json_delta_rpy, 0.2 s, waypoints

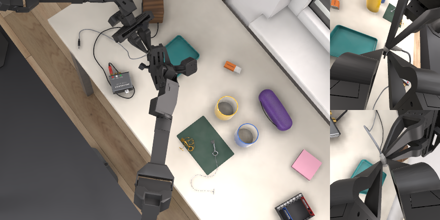R 505 52 986, 27 72 -64, 29 57 77, 10. L 504 77 974, -1 -80 -60, -98 -11 15, 10. Camera 116 -376 2449, 20 17 -96, 79 -61 6

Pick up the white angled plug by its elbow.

{"right": {"position": {"x": -0.3, "y": 0.3, "z": -0.8}, "rotation": {"roll": 0.0, "pitch": -0.1, "yaw": 0.0}, "grip": 0.07}, "left": {"position": {"x": 0.0, "y": 0.2, "z": 0.0}, "rotation": {"roll": 0.1, "pitch": -0.5, "yaw": -0.8}, "grip": 0.25}}
